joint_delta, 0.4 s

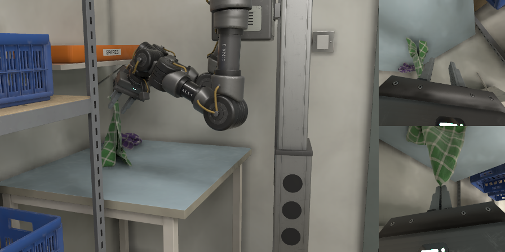R joints 18 -3 -7 108 -74 -80 39, 549 -81 1045, 59 26 -76, -64 73 -24, 2. L joints -4 4 -21 127 -7 -80 -30, 460 116 1034, 63 -22 -74, 71 56 43, 36. Torso joints 945. Base. Camera -79 1489 1236, 21 -96 -18, -98 -21 -1

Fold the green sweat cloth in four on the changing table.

R483505454526554463471499 L501501499500500499501500
